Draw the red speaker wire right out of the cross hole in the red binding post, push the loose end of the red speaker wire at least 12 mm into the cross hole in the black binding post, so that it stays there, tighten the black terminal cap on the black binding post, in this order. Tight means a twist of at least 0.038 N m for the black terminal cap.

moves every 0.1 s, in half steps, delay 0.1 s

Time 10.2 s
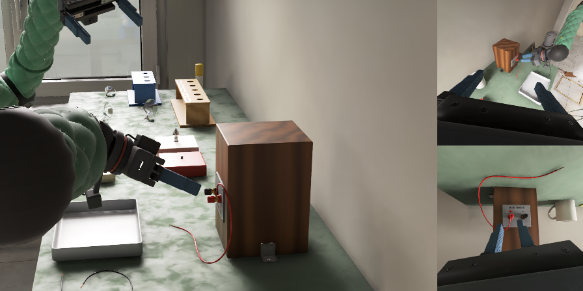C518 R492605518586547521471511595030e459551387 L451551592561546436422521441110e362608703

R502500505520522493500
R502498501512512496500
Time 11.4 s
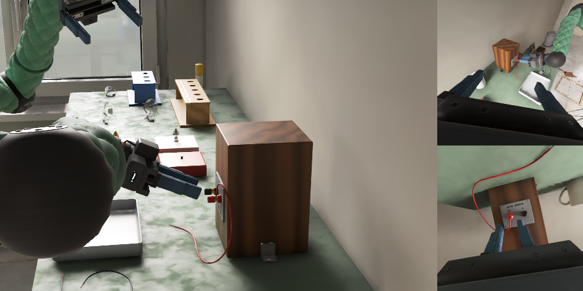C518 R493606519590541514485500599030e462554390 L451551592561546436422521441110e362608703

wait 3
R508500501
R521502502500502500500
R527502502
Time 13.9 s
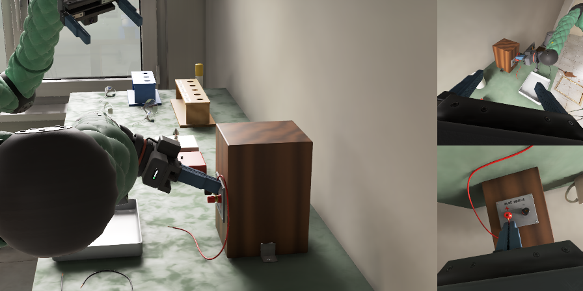C518 R502605521590541512486500599001e462554391 L451551592561546436422521441110e362608703

R498482499
R497486503
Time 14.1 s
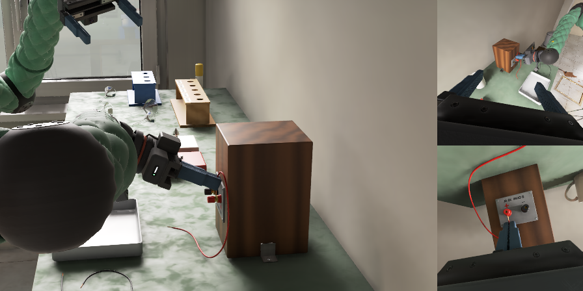C518 R502603521590541513486500599001e462553391 L451551592561546436422521441110e362608704

R496490509
R495492517
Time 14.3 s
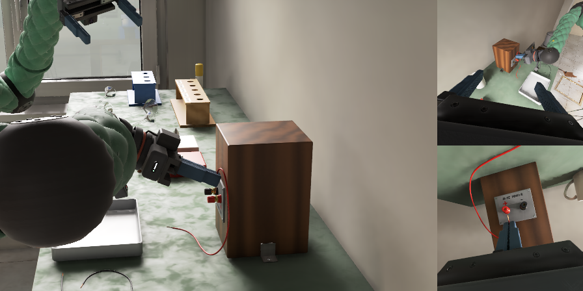C518 R502602521590541513486500599001e462552392 L451551592561546436422521441110e362608704

R494494526
R493498528
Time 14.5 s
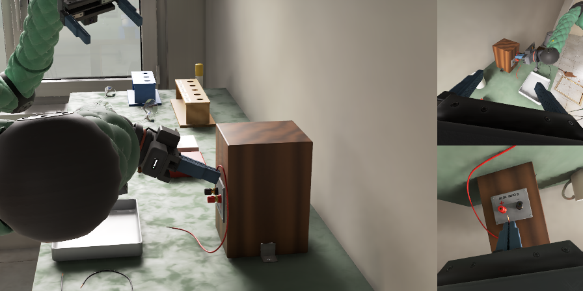C518 R501602525590541512486500599001e464552395 L451551592561546436422521441110e362608704

R493498528e516498534
R494500521
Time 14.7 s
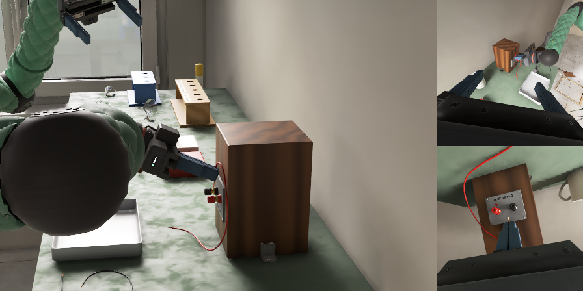C518 R501602527590541512486500599001e465552397 L451551592561546436422521441110e362608704

R497500514
R498502506
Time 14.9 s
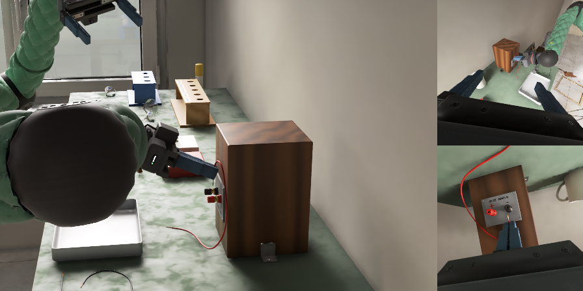C518 R500602529590541512486500599001e466552401 L451551592561546436422521441110e362608703

hold
hold
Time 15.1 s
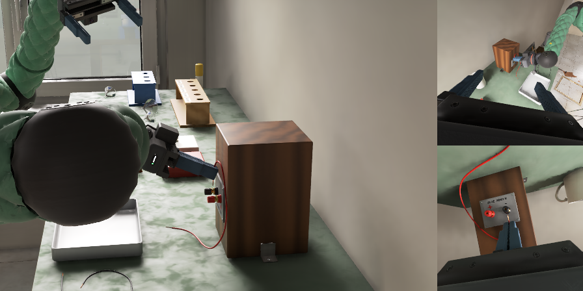C518 R501603530590541512486500599001e466552401 L451551592561546436422521441110e362608703

hold
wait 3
R498498499
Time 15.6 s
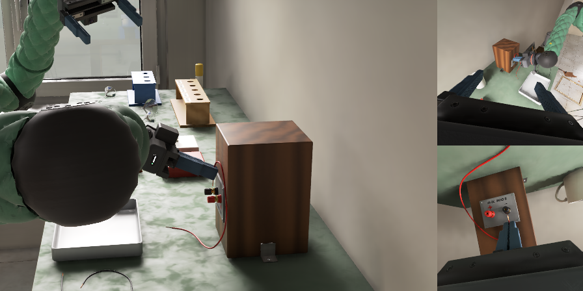C518 R500603530590541512486500599001e466552401 L451551592561546436422521441110e362608703

hold
R496500499
R496502499
R499504497
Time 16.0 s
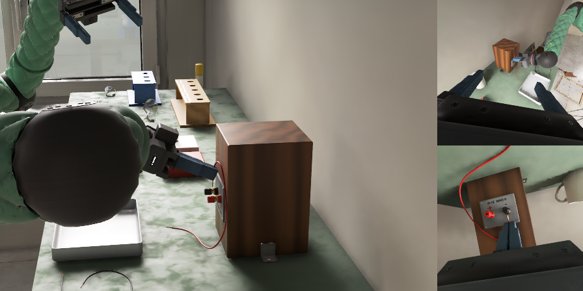C518 R500603530590541512486500599001e467552401 L451551592561546436422521441110e362608703

R499504497
R499504497
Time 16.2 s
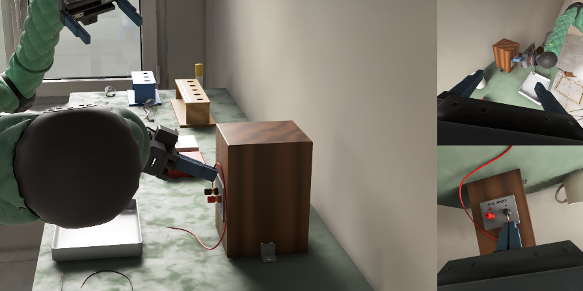C518 R500604530590541512486500599001e467553401 L451551592561546436422521441110e362608703

hold
R499500497
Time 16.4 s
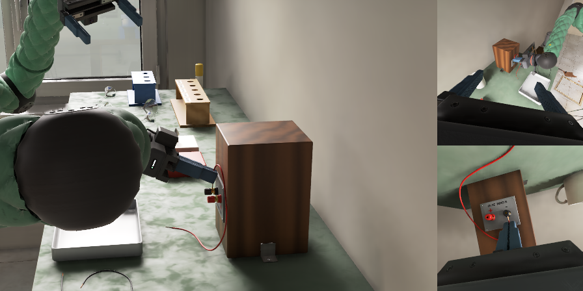C518 R500604530590541512486500599001e467553401 L451551592561546436422521441110e362608703

hold
hold
R498498499
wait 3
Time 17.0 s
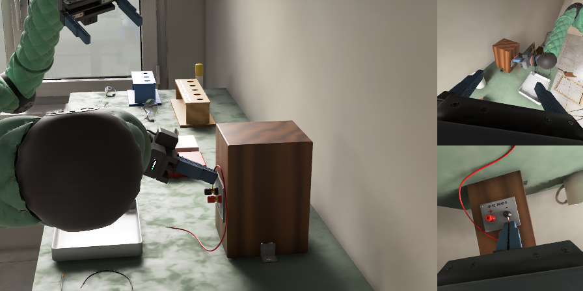C518 R500605530590541512486500599001e467553402 L451551592561546436422521441110e362608703

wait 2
R499502497
R499504497
R499506497
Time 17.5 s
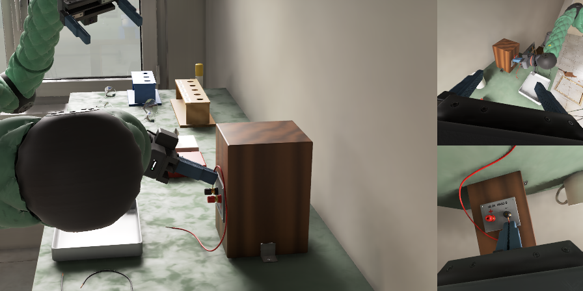C518 R500605530590541512486500599001e467554402 L451551592561546436422521441110e362608703

R499504497
R499504497
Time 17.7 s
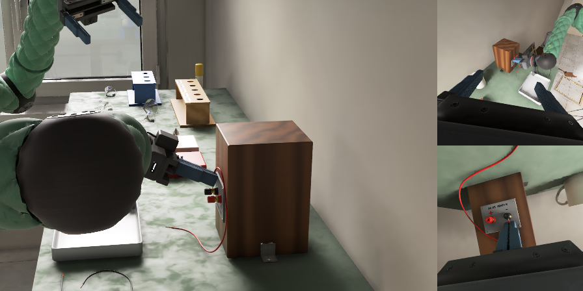C518 R500606530590541512486500599001e467554402 L451551592561546436422521441110e362608703

R499502497
hold
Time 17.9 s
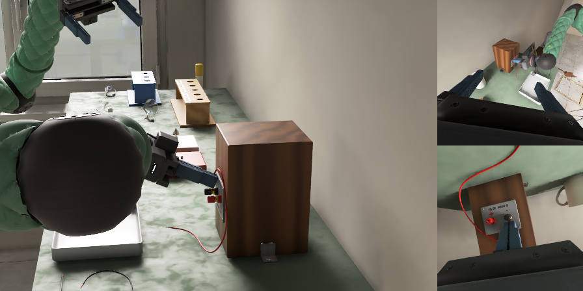C518 R500606530590541513486500599001e467555402 L451551592561546436422521441110e362608703

R499500497
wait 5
R499500497500500500521
hold
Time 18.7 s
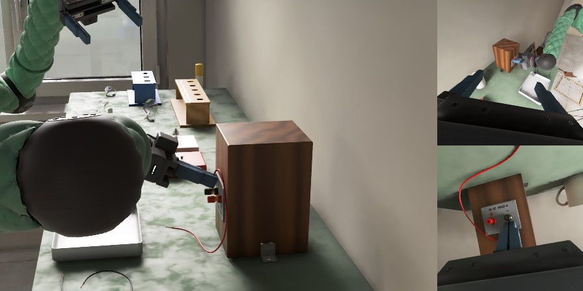C518 R500606530590541513486500599001e467555402 L451551592561546436422521441110e362608703

hold
hold
